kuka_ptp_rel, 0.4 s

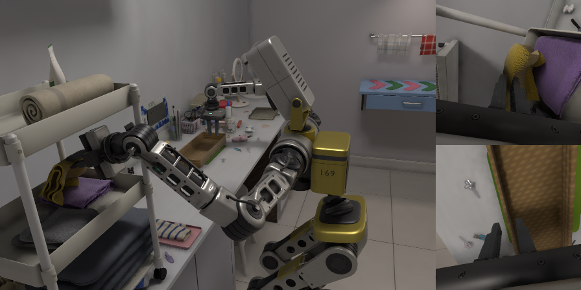R joints 119 51 -119 78 108 -88 -67, 506 -354 868, 1 0 -100, 100 -2 1, 25. L joints 111 87 -66 78 94 -65 -101, 477 581 1138, 94 -1 -33, -33 1 -94, 8. Torso joints 236. Base. Camera -159 1219 1492, 35 -86 -37, -93 -36 -6

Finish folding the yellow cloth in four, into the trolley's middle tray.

L: PTP_REL {A1 2.66, A2 -1.41, A3 2.12, A4 -1.24, A5 -3.34, A6 -12.81, A7 0.66}
L: GRIP(5.9)
